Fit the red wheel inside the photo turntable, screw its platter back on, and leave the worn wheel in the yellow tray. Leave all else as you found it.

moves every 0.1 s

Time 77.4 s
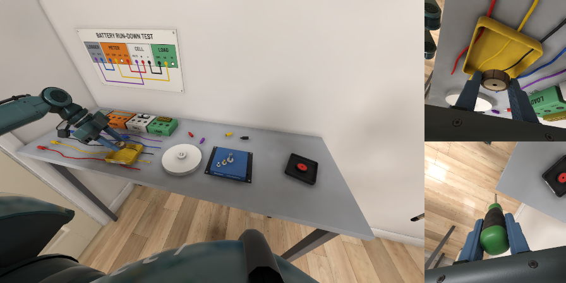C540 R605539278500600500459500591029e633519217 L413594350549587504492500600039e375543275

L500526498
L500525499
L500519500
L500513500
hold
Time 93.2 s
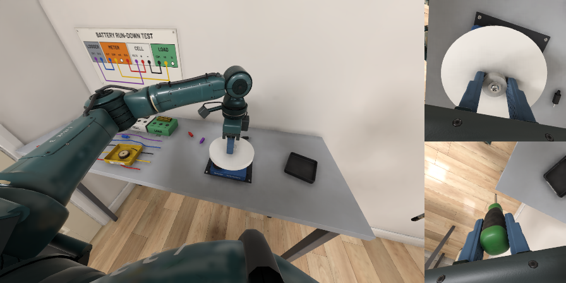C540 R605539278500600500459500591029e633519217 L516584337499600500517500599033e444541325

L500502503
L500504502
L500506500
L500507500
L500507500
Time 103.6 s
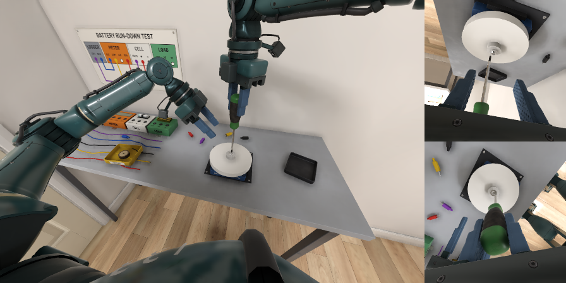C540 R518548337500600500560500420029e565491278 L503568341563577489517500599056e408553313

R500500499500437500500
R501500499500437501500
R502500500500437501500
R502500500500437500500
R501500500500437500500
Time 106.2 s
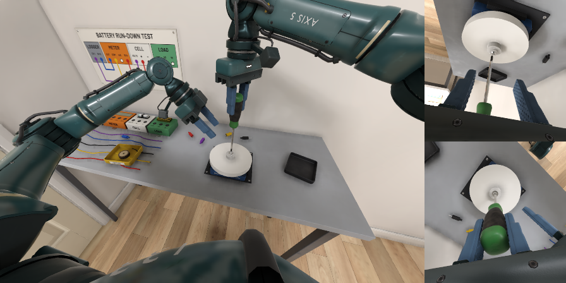C540 R518548338500600500421500439029e573513290 L503568341563577489517500599056e408553313

hold
R500502500
R500504500
R500506500
R500506500
R500506500
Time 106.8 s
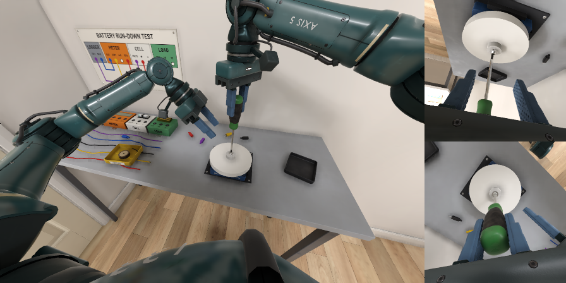C540 R518549338500600500421500439029e573513290 L503568341563577489517500599056e408553313

R500508500500502500500
R500508501500515500500
R501508501500532500500
R501508501499548500500e501496498
R502508501500558500500
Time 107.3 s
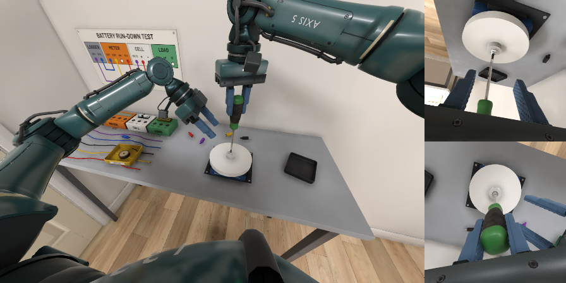C540 R518549338499600500401499484029e574512289 L503569341563577489517500599056e408553313

R502508501500562499500
R502509501500563499500
R502509500499563499500
R503509500499564499500
R502509499499563498500e499492496
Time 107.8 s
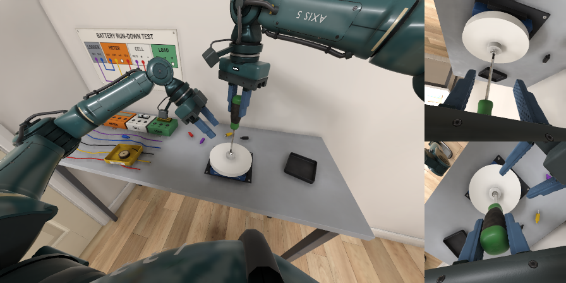C540 R519549338498600501442498582029e575509288 L503568341563577489517500599056e408553314

R502509499499564498500e498490496
R502509498499564498500e498491496
R502509498498563498500e497493497
R502509498498563498500e496493497
R501509498497563498500e495492496
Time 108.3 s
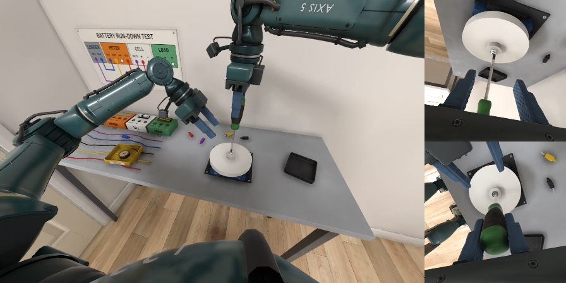C540 R519549338498600502548499588029e574503285 L503568341563577489517500599056e409553313

R501509497497563498500
R500509497497564498500
R500509497497563498500
R499509497497563499500
R499509497497564499500
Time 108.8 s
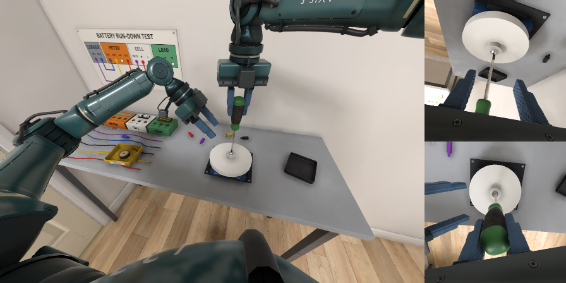C540 R518549337499600503600501495029e572498282 L503568341563577489517500599056e408553313

R499509498497564499500e487490495
R499509498496563500500e487490495
R498509499497563500500
R498509499497563500500
R498509499497563500500
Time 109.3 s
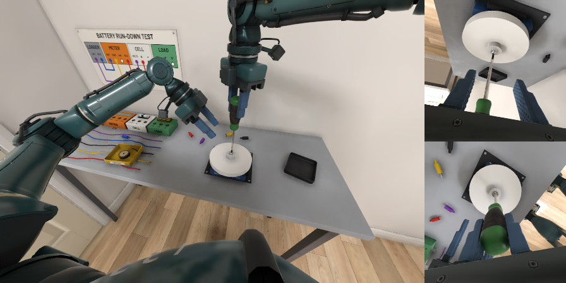C540 R518550338500600502539502408029e566491278 L503568341563577489517500599056e409553313

R499509500497563500500
R499509500498564500500
R499509500498563500500
R499509500498561500500
R500509500498552500500e483493494
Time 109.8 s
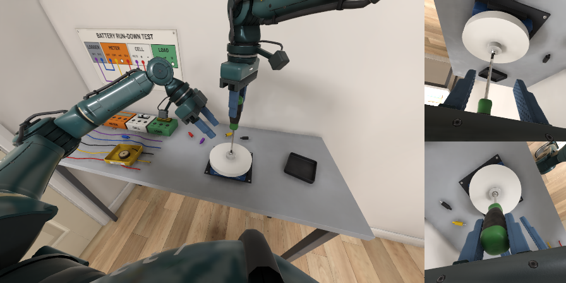C540 R518550338500600501437501423029e560487275 L503568341563577489517500599056e408553313

R500509499498542500500e468488486
R500505499499527500500e466489485
R499499499
R499497499499492499500e504502503
R499496499499474500500e523508512
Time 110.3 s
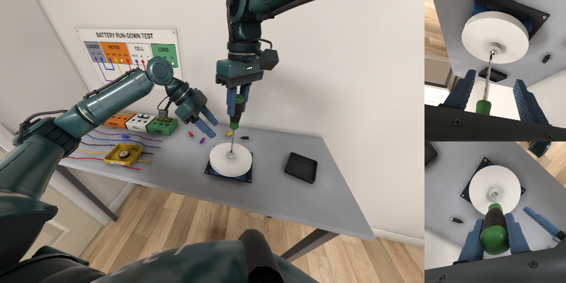C540 R518549338500600500422500438029e551484271 L503568341563577489517500599056e409553313

R499497499500458501500e528510514
R500499500500447501500
R500500499500440500500
R499500499500438500500
R500500498500437501500
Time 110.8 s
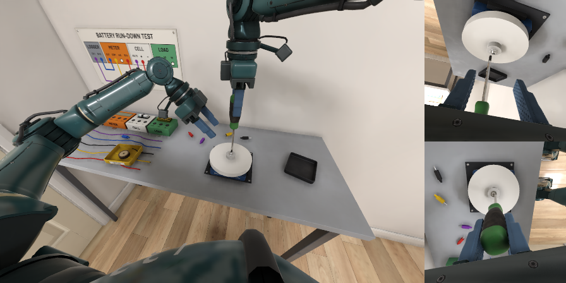C540 R518548337500600500509500400029e562489276 L503568341563577489517500599056e408553313

R501500498500438501500
R501500499500437501500
R500500499500438500500
R501500500500438500500e508509506
R501500500500437501500
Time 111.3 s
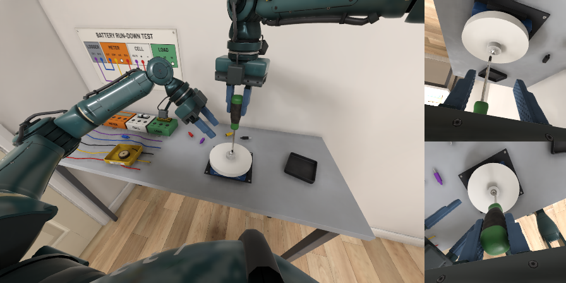C540 R518548337500600500593500464029e568494280 L503568341563577489517500599056e408553313

R502500500499437501500
R502500500500438500500e507509506
R501500500500437500500e504506503
R501500500500437501500
R501500501499438501500
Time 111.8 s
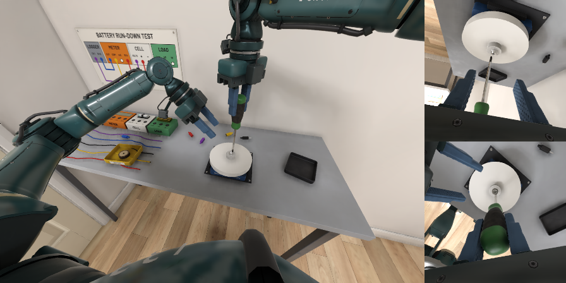C540 R519548337500600500574500568029e572499283 L503568341563577489517500599056e409553313

R501500502500438500500
R500500502500437500500e502509505
R500500502500438500500
R500500502499437500500
R499500501499437500500
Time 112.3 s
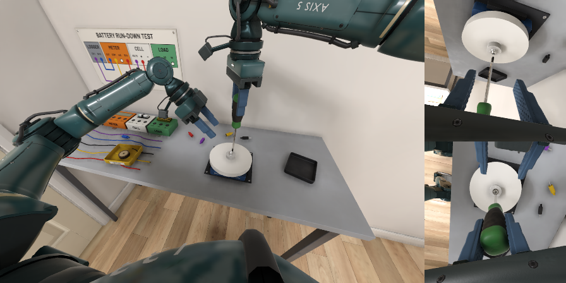C540 R519548338500600500471500596029e573504286 L503568341563577489517500599056e408553313

R498500501500437501500
R498500501500438501500e501506503
R499500501500438500500
R498500500500438500500
R498500500499437500500
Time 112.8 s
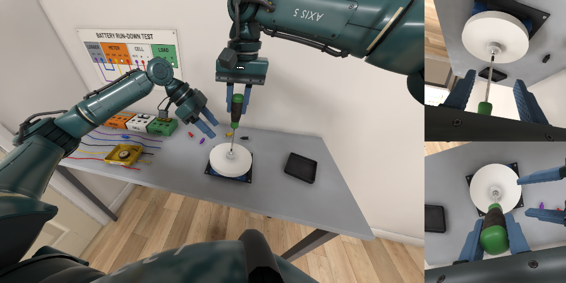C540 R518549338500600500401500516029e573509288 L503569341563577489517500599056e408553313

R499500500499437500500
R499500499500443500500
R499500499500452500500
R500499500500468500500
R499500500500485500500
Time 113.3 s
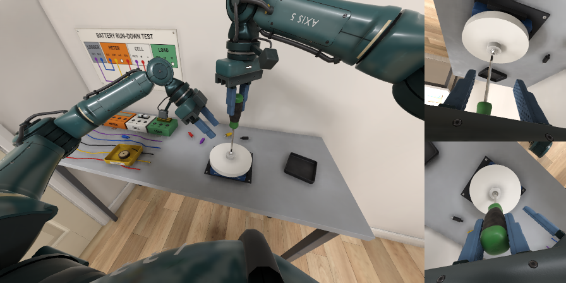C540 R518548338500600500421500439029e573512289 L503569341563577489517500599056e408553313

hold
hold
hold
R500502500
R500504500
R500505500
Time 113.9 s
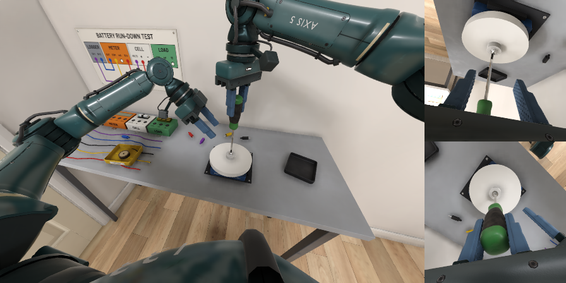C540 R518550338500600500421500439029e573513290 L503569341563577489517500599056e408553313

R500506500
R500506499
R500506499499502501500
R500507500498516501500e501499499
R500507501498532500500
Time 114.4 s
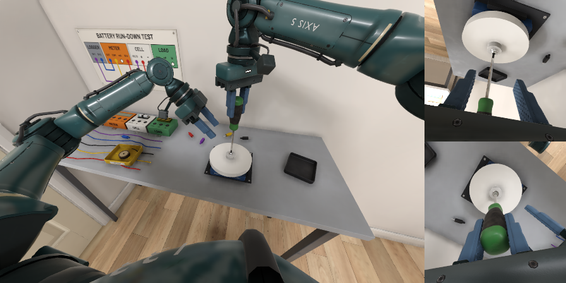C540 R518550338500600501413500451029e574513289 L503569341563577489517500599056e408553313

R500507500499547500500
R501506500499557500500
R502506500499562500500
R502506500499564500500
R502506499500563500500
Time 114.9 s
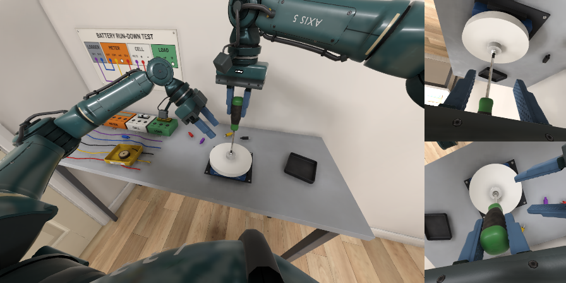C540 R519550338499600500413499549029e574510288 L503569341563577489517500599056e409553313

R502506499500563499500e501491495
R501506499499563499500e499490495
R501506499499564499500e498491496
R501506498499563499500e498492496
R501506498499564499500e498491495
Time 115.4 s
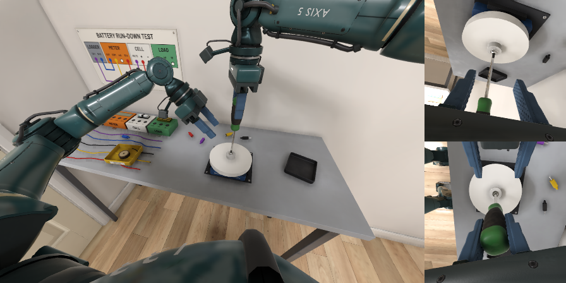C540 R519550338499600501506499600029e574504286 L503568341563577489517500599056e408553313

R501506498499563498500
R501506498498563498500
R501506497498563498500
R500506497498563498500
R500506497498563498500e490489495
